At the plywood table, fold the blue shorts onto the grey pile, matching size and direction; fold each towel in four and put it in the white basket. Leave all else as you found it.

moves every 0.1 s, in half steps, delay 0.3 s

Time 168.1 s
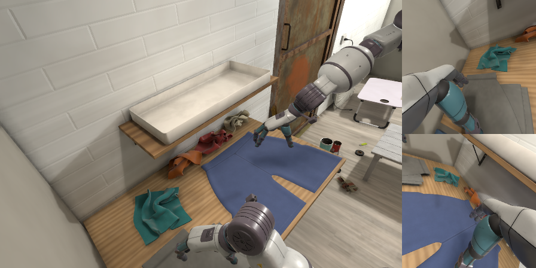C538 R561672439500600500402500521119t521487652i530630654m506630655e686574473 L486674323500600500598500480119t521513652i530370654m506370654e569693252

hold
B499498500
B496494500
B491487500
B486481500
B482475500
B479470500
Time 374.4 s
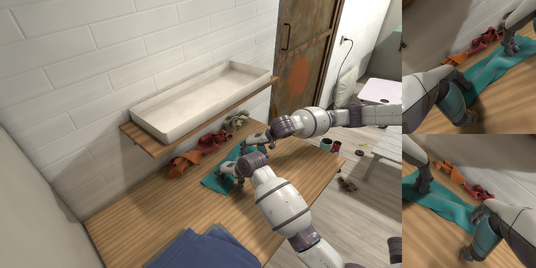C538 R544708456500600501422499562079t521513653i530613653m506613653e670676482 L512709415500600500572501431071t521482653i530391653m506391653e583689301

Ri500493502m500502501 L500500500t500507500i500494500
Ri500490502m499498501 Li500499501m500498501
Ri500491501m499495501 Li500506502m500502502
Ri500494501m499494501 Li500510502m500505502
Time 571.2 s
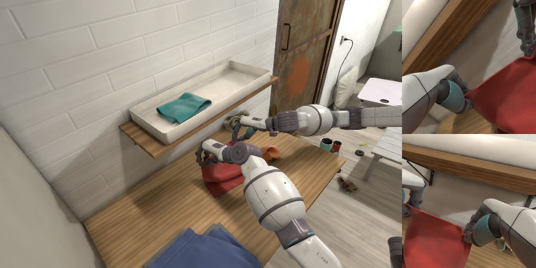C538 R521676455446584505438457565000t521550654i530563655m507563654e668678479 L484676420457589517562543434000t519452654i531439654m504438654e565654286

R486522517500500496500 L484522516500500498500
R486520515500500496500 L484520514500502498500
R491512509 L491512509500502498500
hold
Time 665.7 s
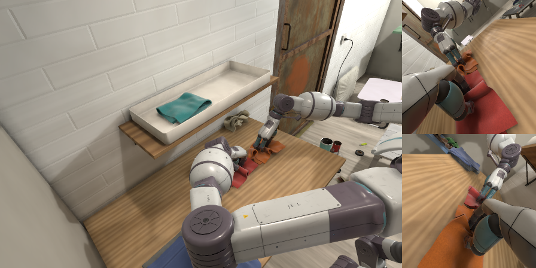C538 R561709474491599508424498435021t522542650i530580652m506586653e692677488 L519710439493599511428503430019t522457650i530421653m506415653e491626309

R496512498t500492502i500505502 L504510504t500509501i500495501
R496512498t501499501i500500501 L504512504t500502501i500500501m500502501
R496512498t501503500 L502512504t501497500m500501500
R494512497t502515497i500493498m500496499 L502510504t501486498i500506499m500503499
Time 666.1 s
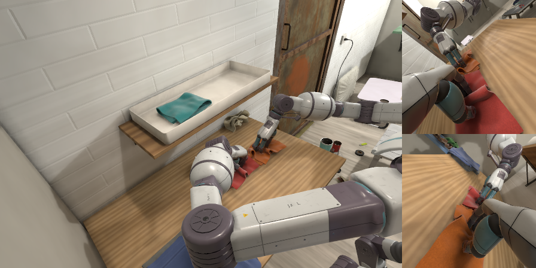C538 R560709473491599508424498435036t521530653i530586654m506588654e691677488 L520709439493599511428503430035t521469653i530414654m506412654e491626310

R494512497t503527493i500486496m500492498 L502510504t503474493i500513496m500507497
R494512497t504532489i500481494m500490496 L504510504t504467490i500519494m500510497
R496510498t503524491i500484495m500491497 L504510504t503475491i500516495m500509498
R496508498t503518494i500486496m500493499 L504508504i500514496m500507499
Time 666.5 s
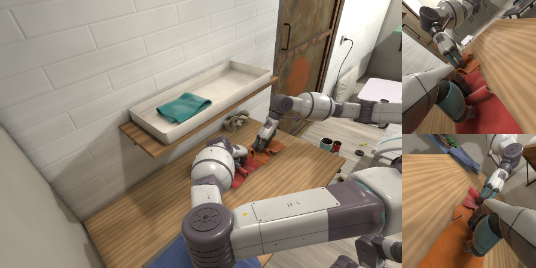C538 R559709472491599508424498435026t521536652i529582653m506585654e691678487 L521709440493599511428502430027t521464652i530418654m506415654e490626311

R496508498t503517494 L504508502t502481493i499514496m500507499
R494510497t503519493i500485496m500494499 L504510504i499515495m500507498
R494510497t503520492i499484495m500493498 L504510504t503479492i499516495m500508498
R492512495t503521492i499483495 L504510504t503478492i500517495
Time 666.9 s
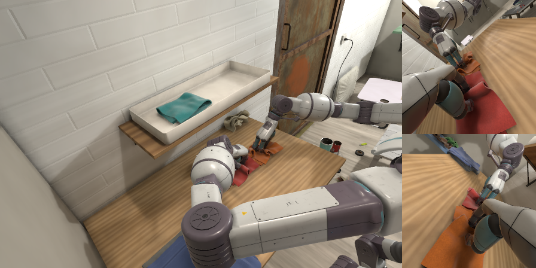C538 R558709472491599508424498435007t522549649i530575652m506577652e690678487 L522710441493599511428503430008t522451649i530424652m506421653e490626312

R492512495t503522491i499483494m500493498 L504510504i500517494m501508497
Rt504523491i500483494 L505510507t503477491i500518494m501509497
R494512497i500482494m501493498 L505510507t503476490
R492510495t504524491 L505512507i499518493
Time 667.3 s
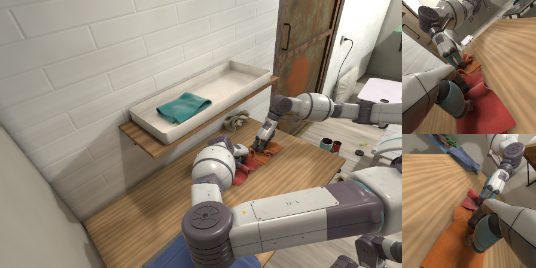C538 R557709471491599508424498435006t521548650i529574653m506575652e689678487 L522710442493599511428503430007t522451650i530425653m505423653e490627313

Ri499482493 L506512505i499518493m500509497
R494512495t503525490i499481493m500492497 L504510504
Rt503526489 Li500519493
Lt503475490
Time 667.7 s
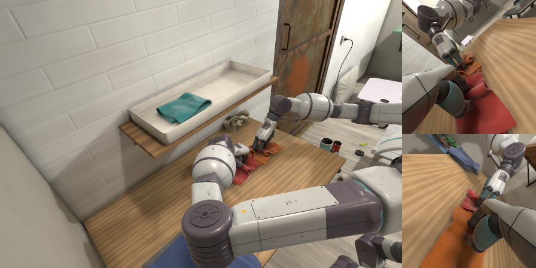C538 R557709471491599508424498435005t522548650i530574654m506574653e688678487 L523710443493599511429503430006t522451650i530426654m506424653e490627314

R498510500
Ri500480492 Lm501509497
hold
Lt503474489
Li499520492m500510496
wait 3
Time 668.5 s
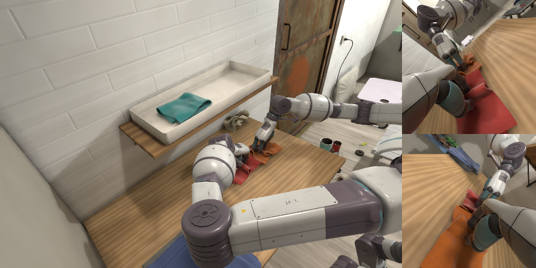C538 R556708470491599508424498436004t522548651i530573654m506573653e688678487 L523709443493599511429503430005t522451651i531426654m506425654e490627314

hold
R498500498498498504500 L504498500502500496500
R496488496493498507500 L506486501507500491500
R497478494491500511500m501492497 L508476501509500489500
R497472494491500511500t503526489 L510472501509500491500
R501472492491500511500 L512470501507500491500
R503474494491500509500t503526489 L512474501507500491500
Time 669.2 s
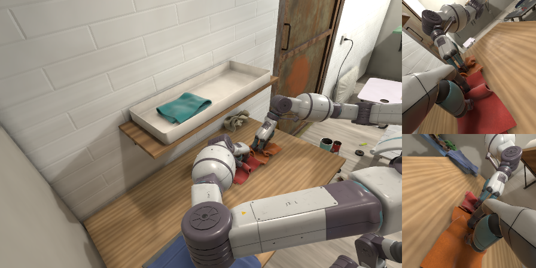C538 R555707470487599505424494435004t522549651i531574654m506573653e689679487 L524708443497599514429508430005t523451651i531426654m505425654e490627312

R503478494491500509500 L512476503509500491500
R501478494491500509500t503526489 L512476501509500491500
R503480492491500509500i498478491m500491496 L514478501509502491500
R503476494493500509500 L512476501509500491500
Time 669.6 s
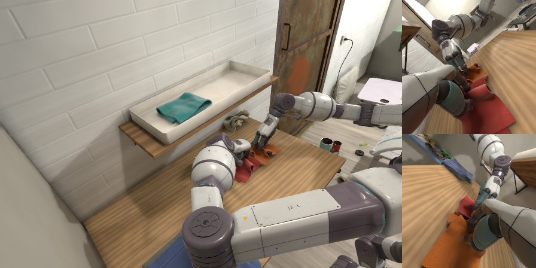C538 R555701468480598499425484436004t522549651i531574654m506573653e691680486 L527701444503598519430516431005t523450651i531426654m505425654e491627309

R503478494493498509500 L512476503509500491500
R503478494491498509500 L512476503509500491500
R506478497491500509500 L516478502509500491500
R510478497493500509500 L518478502507500491500i498521492m501510496e501496492
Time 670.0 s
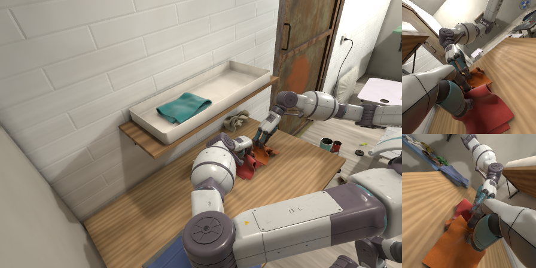C538 R555696466474596494426476437004t521550651i529575655m506573653e694682485 L530696444509596526431525432004t523450650i531425654m505425654e491627306

R510476497493500509500 L520476502507500491500e501494494
R510476497493500509500 L518476504509502493500
R510478499493500507500 L516480502509500493500t503475489
R510478499491500507500t504525489 L516478502507500491500
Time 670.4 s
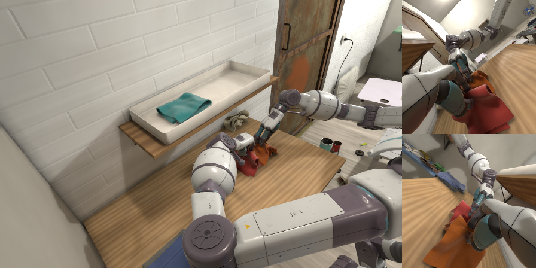C538 R557691465467594489428468438003t521550650i529575655m506573653e696684484 L533691445515594531433533434004t523450650i531425654m506426654e492627304

R510478499491500509500 L518476502507500491500
R512478497493500509500 L520478504507500493500
R514478499495500506500 L520478504507500495500
R516478500 L520476504
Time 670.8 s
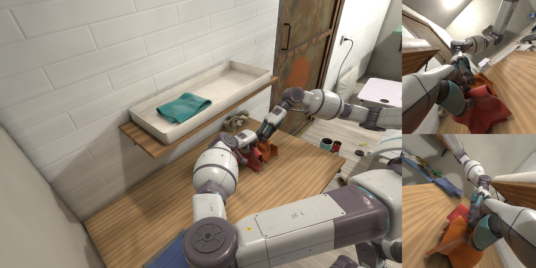C538 R558686465462591483430460440003t521551650i529575655m506574654e699685483 L537686446520591536435540436004t522449650i531425655m506426654e492627302

R516476504498500502500e515488506 L518476504502500496500i498522491
R516476504498500502500e515488506 L520476504
R518476504498500502500e515492506 L520476504502502498500
R518478502498500502500e514496503 L520478502502502498500
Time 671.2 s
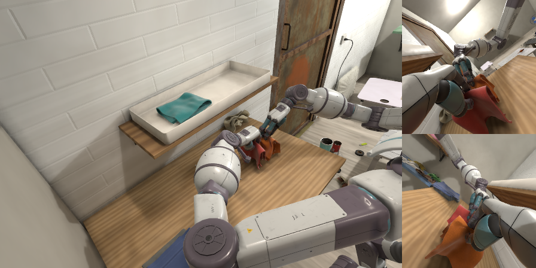C538 R561681464459589481432456442003t521551650i529575655m506574654e702686483 L541681447523589539436544437004t522449650i531425655m506426654e492628302

R516478502498500502500e514494503 L518476502502500498500m501510495
R514478501498498502500 L516476504502500498500
R510486501498498502500 L512486503502500498500
hold
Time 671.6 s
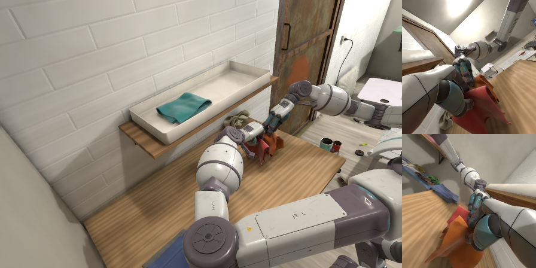C538 R565676465458588480432455442003t521551650i529575655m506574654e706683484 L545676448525588540436546438003t521449650i529425654m506426654e492627302

hold
hold
hold
hold
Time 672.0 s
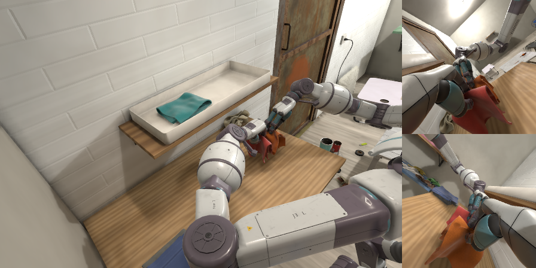C538 R566674465457588479433453442003t521551650i529576655m506574654e707683484 L547674448525588541437547438003t521449650i529425654m506426654e492626303

hold
hold
hold
hold
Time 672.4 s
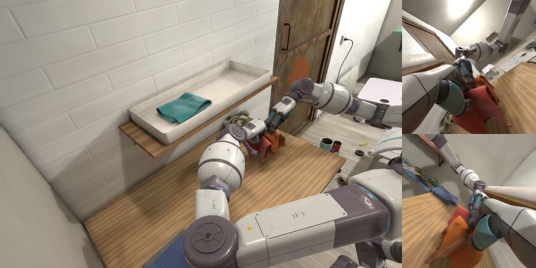C538 R566674465457588479433453442003t521551650i529576655m506574654e707683484 L547674448525588541437547438003t521449650i529425654m506426654e492626303

hold
hold
hold
hold
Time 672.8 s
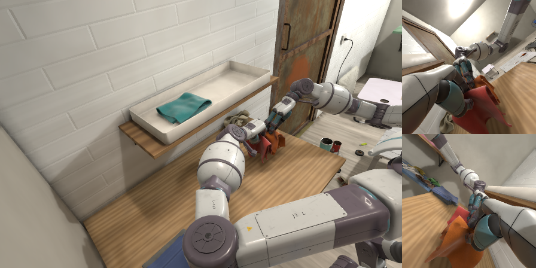C538 R566674465457588479433453442003t521551650i529576655m506574654e707683484 L547674448525588541437547438003t521449650i529425654m506426654e492626303

hold
hold
hold
hold
R504480502 L504480500
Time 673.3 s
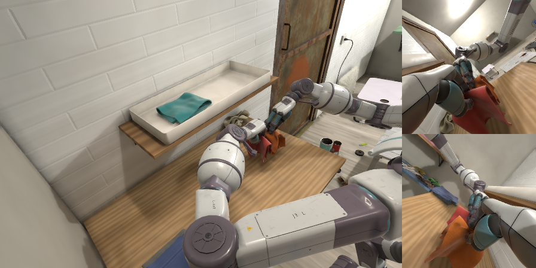C538 R566674465457588479433453442003t521551650i529576655m506574654e707683484 L547674448525588541437547438003t521449650i529425654m506426654e492626303

R510460503 L508460503
R514448503500502502500 L512450503
R512450503 L514452501
R512452505 L512452501e498476502
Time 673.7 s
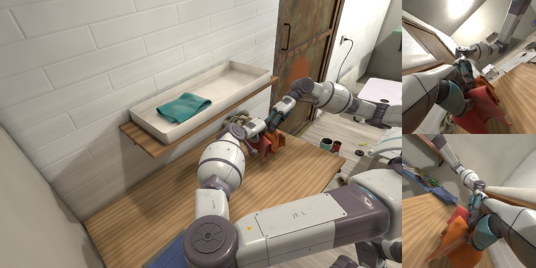C538 R567672466457588479433453442003t521551650i529576655m506574654e707682484 L548671448525588541437547438003t521449650i529425654m506426654e492626303

R510452505 L510452503e498478504
R512450503 L510450505
R512450503 L512450503
R510448503 L510448503
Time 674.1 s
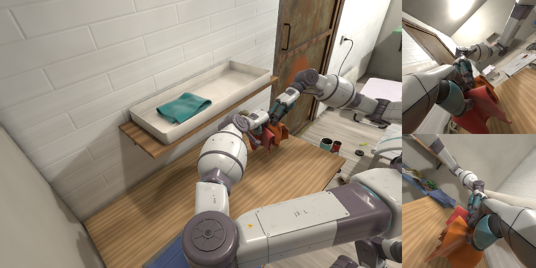C538 R570661466456588479433453443003t521551650i529576655m506574654e707678487 L550661449525588541437547438003t521449650i529425654m506426654e492622303

R506446503 L508446501
R502446502e490468517 L504446500
R500446502 L500446500
R500444500 L500444500
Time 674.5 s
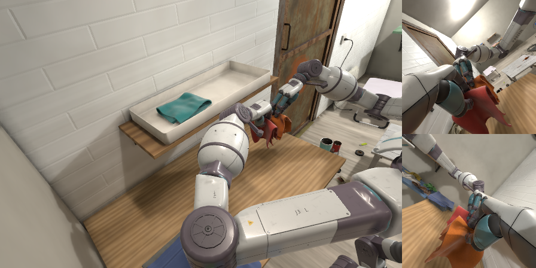C538 R572650467456588479433453443003t521551650i529576655m506574654e707673490 L552651450525588541437547438003t521449650i529425654m506426654e491619304

R500442500 L500442500e500478504
R500440500 L500442500
R500442500 L500442500
R500442498 L502442500
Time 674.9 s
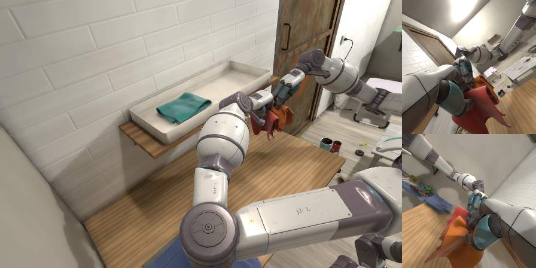C538 R572639467456588479433453443003t521551650i529576655m506574654e704667493 L552639450525588541437547438003t521449650i529425654m506426654e491617305

R500438500 L500438500
R500436500 L500438500
R500438502e487480509 L500438500e499478508
R500436500e482462514 L502438500
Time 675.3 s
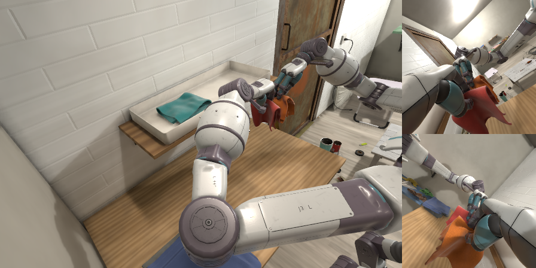C538 R572626467456588479433453443003t521551650i529576655m506574654e700660496 L552627450525588541437547438003t521449650i529425654m506426654e491613306

R498434500e480454516 L500436500
R492436501 L494438499
R486436503 L488436501
R481438504 L482438502e501478512
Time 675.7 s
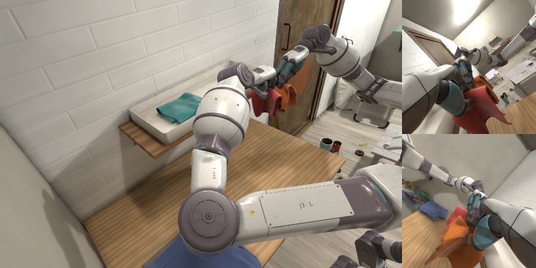C538 R572613467456588479433453443003t521551650i529576655m506574654e696653499 L552614450525588541437547438003t521449650i529425654m506426654e491609309

R479436504 L479438504e501474510
R479438504 L479436504
R479436504 L481436504
R477438504 L479438504
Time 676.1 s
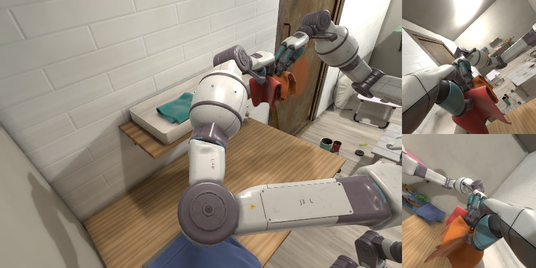C538 R569600468457588479433453443003t521551650i529576655m506574654e689643501 L549601450525588541437547438003t521449650i529425654m506426654e490605311

R473442505 L477440504
R461454506e464454500 L465452506
R447466509e454462495 L453466507
R439476510e450468493 L443474508
